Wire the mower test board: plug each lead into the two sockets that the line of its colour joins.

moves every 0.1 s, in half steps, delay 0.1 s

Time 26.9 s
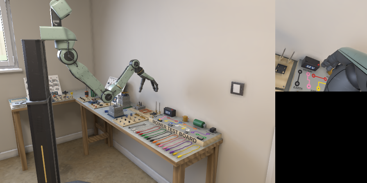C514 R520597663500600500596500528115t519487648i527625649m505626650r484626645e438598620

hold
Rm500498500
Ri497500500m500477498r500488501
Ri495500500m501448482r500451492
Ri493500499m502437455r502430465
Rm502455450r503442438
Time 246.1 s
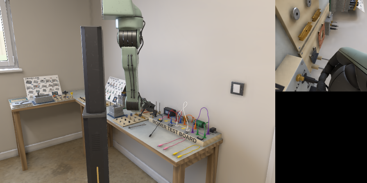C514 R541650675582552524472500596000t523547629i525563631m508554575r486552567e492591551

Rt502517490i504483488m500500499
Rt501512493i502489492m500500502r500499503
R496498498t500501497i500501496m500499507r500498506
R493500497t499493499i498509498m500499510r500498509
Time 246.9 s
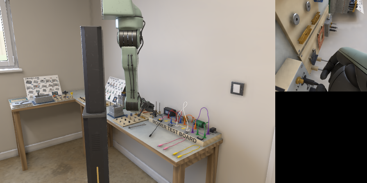C514 R537649673582552524472500596006t522539629i524574630m508553588r486549578e491592549

R479484480491494512500t500501500
R482486474489492516500
R483488468487490517500
R485490464484490519500
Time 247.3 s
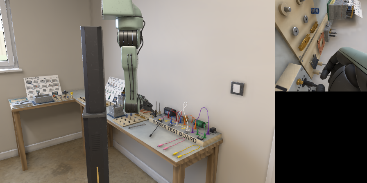C514 R532647668574562524466505594004t522539629i524574631m508552589r486548580e491593542

R488492458483488522500
R489496451480486524500
R491498442476486526500
R495504430472482531500
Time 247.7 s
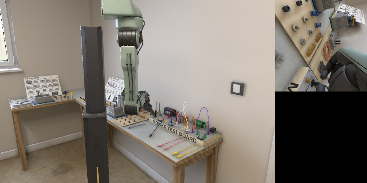C514 R528646657560578521455511588004t522539629i524574631m508552589r486548580e491594536

R496508420470480535500
R498510417468480536500
R500512416468480536500
R501516417468480536500
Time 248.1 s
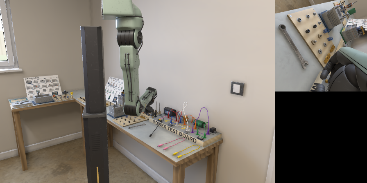C514 R526649638535593510437515576004t522539629i524574631m508552589r486548580e493594535

R504520418468480536500
R507522419466480537500
R507526419465480535500
R506530421465480535500
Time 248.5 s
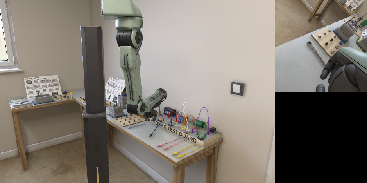C514 R526653620508599491422512561004t522539629i524574631m508552589r486548580e499593540

R506534429465480535500
R506538440468480531500
R505540450472484527500
R503534463476488522500
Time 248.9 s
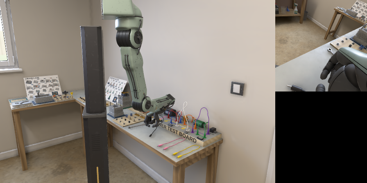C514 R525661605488594470412503547004t522539629i524574631m508552589r486548580e508590548

R503526477484490517500
R501514490491494508500
hold
hold
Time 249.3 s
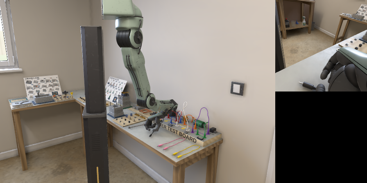C514 R525665602482590461409500542004t522539629i524574631m508552589r486548580e512588553

hold
R503512498500498500500
R505524497500496500500
R503526498
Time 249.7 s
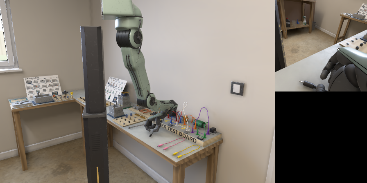C514 R526667601483590461409500541004t522539629i524574631m508552589r486548580e514587555

R500524500502498499500
R500520500
R500516500
R500510500
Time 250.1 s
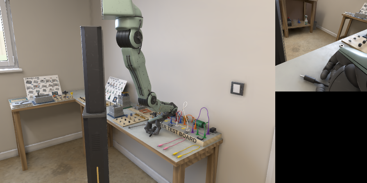C514 R526672601483591461408500540004t523540628i524574631m508552589r486548580e515586556

hold
Ri500499500
Rt499500500r500500499
Rt500503499i501496499m500500498r500501497
